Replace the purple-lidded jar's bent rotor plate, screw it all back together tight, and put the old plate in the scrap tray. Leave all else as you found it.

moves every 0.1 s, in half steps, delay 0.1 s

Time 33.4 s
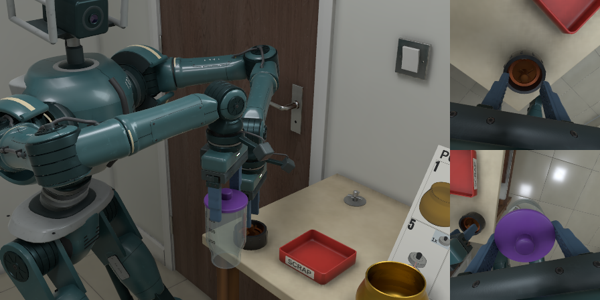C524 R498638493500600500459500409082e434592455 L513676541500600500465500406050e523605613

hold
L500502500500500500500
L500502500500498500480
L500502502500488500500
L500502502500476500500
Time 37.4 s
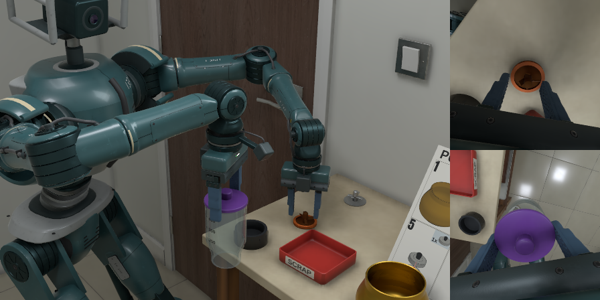C524 R498638493500600500459500409082e434592455 L546685559500600500595500467056e524610627

L504510499500562500500
L504516499500556500500
L504520497500540500500
L507516495500520500500
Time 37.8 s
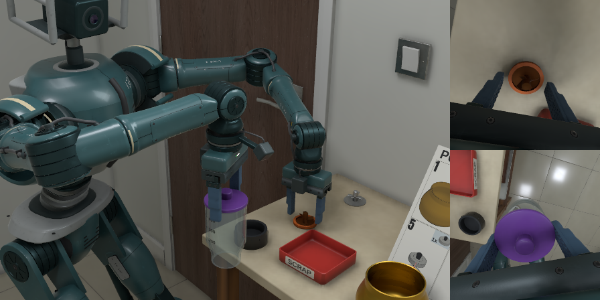C524 R498638493500600500459500409082e434592455 L547688559500600500575500434066e524612627

L511508492
L512502488
L512496488
L509482492
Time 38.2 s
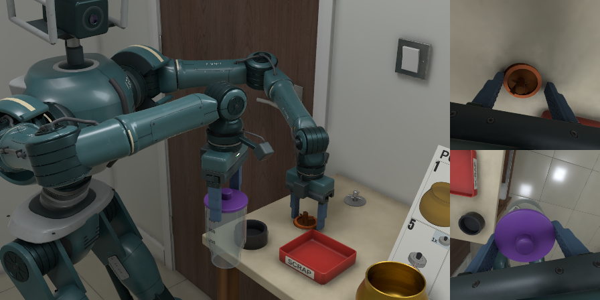C524 R498638493500600500459500409082e434592455 L549690557500600500571500430066e524613624

L504468497
L500462500e499478504
L498466500e498476502
L498480500
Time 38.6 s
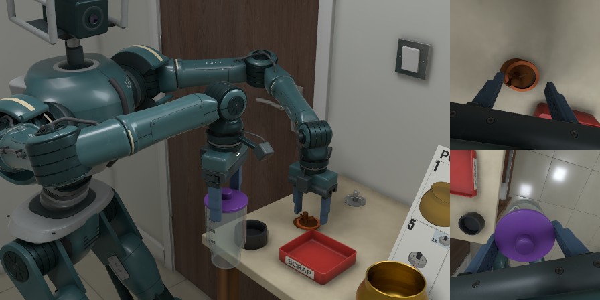C524 R498638493500600500459500409082e434592455 L550683556500600500572500430066e524609624

hold
hold
hold
L505500495500500500460
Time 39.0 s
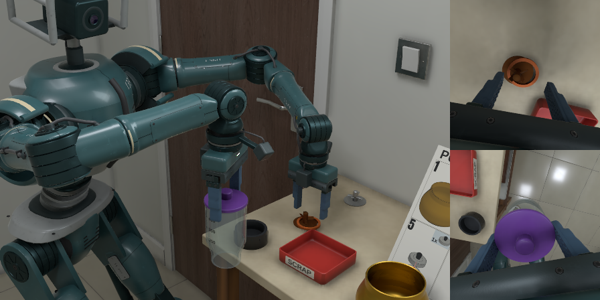C524 R498638493500600500459500409082e434592455 L550682556500600500572500430066e524609624

L510500490500500500460
L514500487500500500460
L516500487500500500463
L512506488
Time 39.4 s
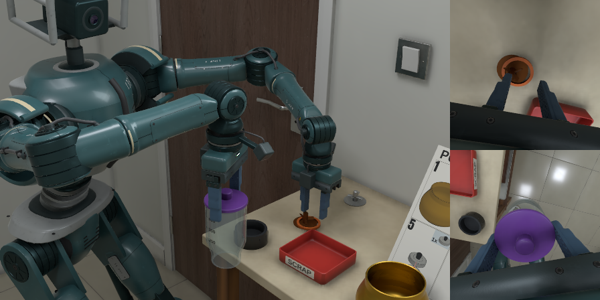C524 R498638493500600500459500409082e434592455 L552682554500600500572500430038e524609622

L508516490
L505526495
L502530500
L500530500
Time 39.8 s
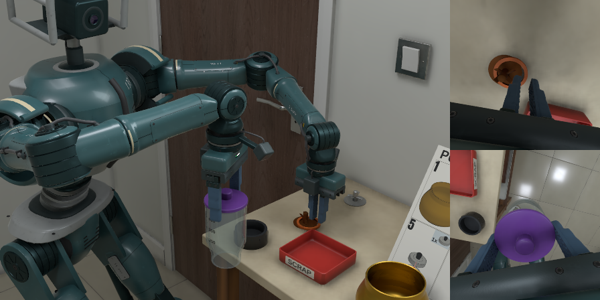C524 R498638493500600500459500409082e434592455 L554685553499600500572501430015e524611619

L500526500
L500514500
L500504500
hold
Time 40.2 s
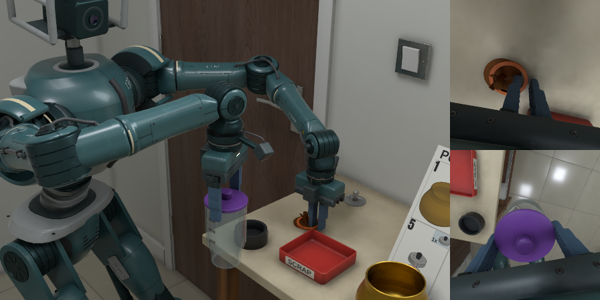C524 R498638493500600500459500409082e434592455 L554690553500600500572500430015e524614618

L500500500500500500485
hold
hold
hold
hold
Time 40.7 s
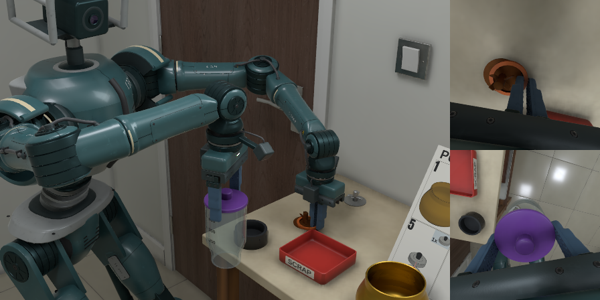C524 R498638493500600500459500409082e434592455 L554690553500600500572500430006e524614618

hold
L497492505
L493482507
L493466507
L497456507
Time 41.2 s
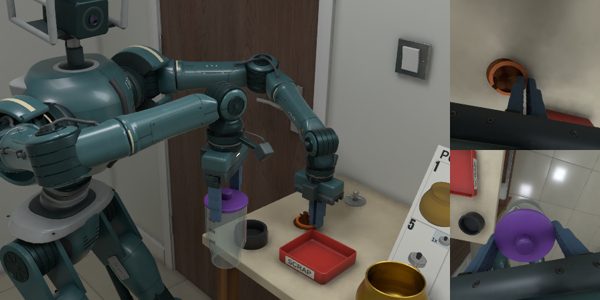C524 R498638493500600500459500409082e434592455 L553687554500600500572500430006e524612620

L510452519500498500500
L525456538500494500500
L543470565500492500500
L555488585500488500500
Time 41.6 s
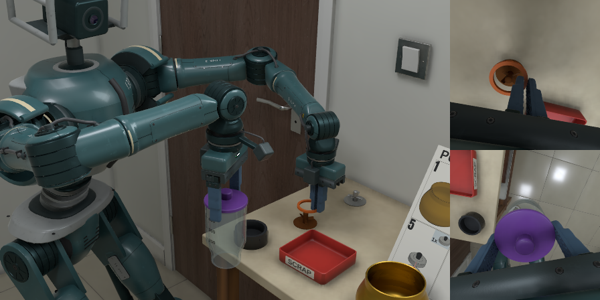C524 R498638493500600500459500409082e434592455 L556678559500600500573500432006e523608627

L560500592500486500500
L562502592500486500500
L559500589500488500500e491498538
L554500583500490498500
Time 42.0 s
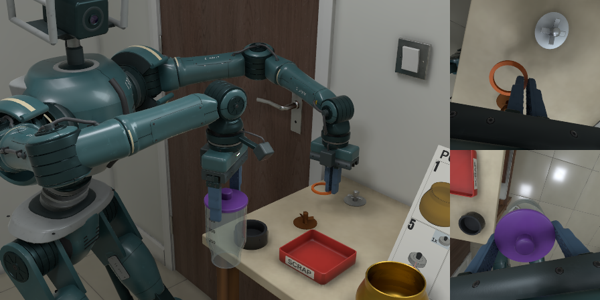C524 R498638493500600500459500409082e434592455 L569677579500600500580500439006e522609637

L540498562502492498500
L526502540502494500500
L512500518
L503500506
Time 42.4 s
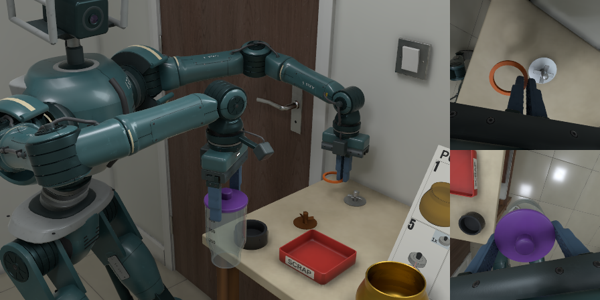C524 R498638493500600500459500409082e434592455 L576677590500600500583500444006e521610640

hold
hold
L513504492
L527510481500502500500
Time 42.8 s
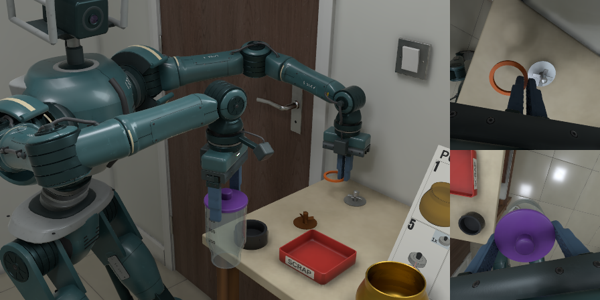C524 R498638493500600500459500409082e434592455 L577677590500600500583500444006e522610638

L546516465500504500500
L559522456500504498500
L548528462500504498500
L528532478
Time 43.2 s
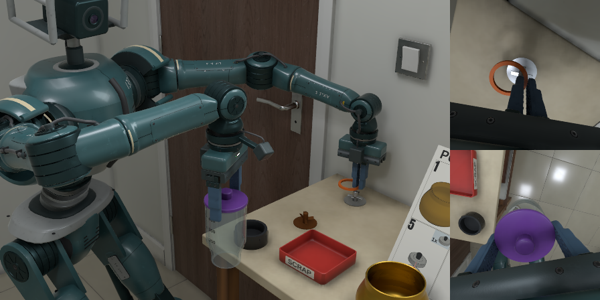C524 R498638493500600500459500409082e434592455 L587682582500600500581500441006e524615621

L511530492
L504526497500500500510
L504516497500500500506
L504506497
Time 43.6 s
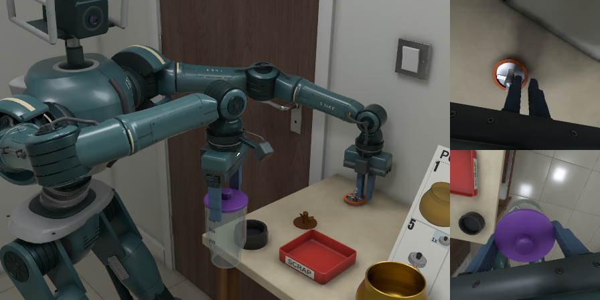C524 R498638493500600500459500409082e434592455 L589687581500600500581500441013e524619617

hold
L502500500
L502490500
L500476500
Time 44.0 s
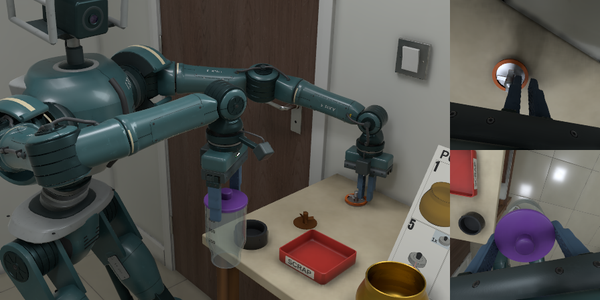C524 R498638493500600500459500409082e434592455 L589687581500600500581500441012e524618616

L500464500
L498462500
L491470506
L481484516500500500514
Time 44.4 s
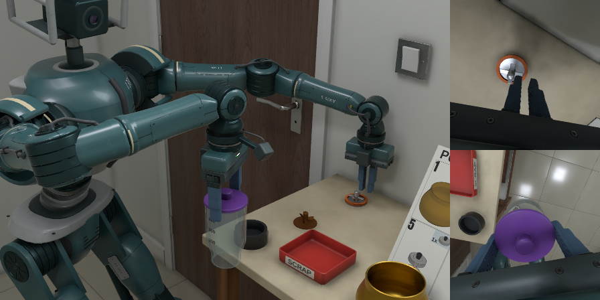C524 R498638493500600500459500409082e434592455 L589680581500600500581500441012e524615617

L475494521
L473500519
L482500512
hold
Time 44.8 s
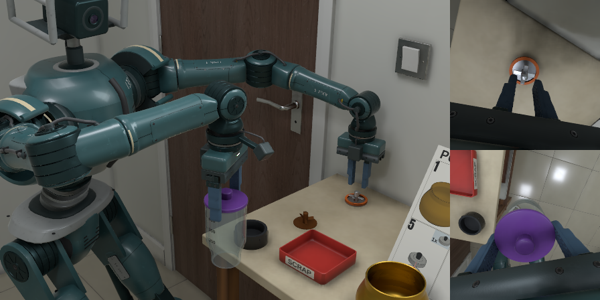C524 R498638493500600500459500409082e434592455 L584679585501600500581500441026e523612629

hold
hold
L500510500
L502518500
L502526498
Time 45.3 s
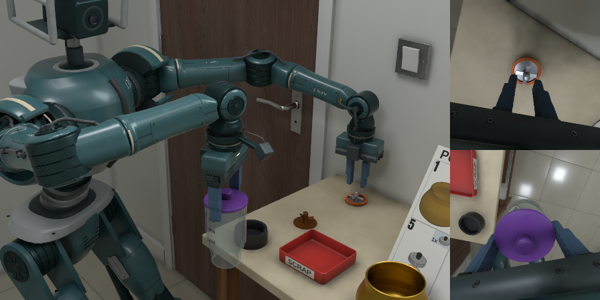C524 R498638493500600500459500409082e434592455 L584680585500600500581500441026e524613628

L502528498
L502528498
L502522500
hold
